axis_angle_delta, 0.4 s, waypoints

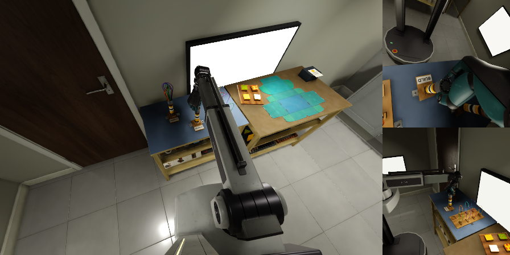R 636 77 176, 16 -10 -98, -84 51 -19, 16, tips 15 22 122, 15 71 123, 7 35 84, -9 31 76, -18 32 68. Base. Camera 24 166 892, 55 -4 -84, -8 -100 0

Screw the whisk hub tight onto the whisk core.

position: 0.3 0.0 0.1; rotation: 0.00 -0.01 -1.00 50.6; gripper: 0.0; thumb: 0.1 1.0 -0.2; index: 0.1 -1.4 -0.2; middle: 0.0 -0.2 -0.6; ring: 0.0 -0.2 -0.6; little: 0.2 -0.2 -0.7
base: 0.0 0.0 0.0
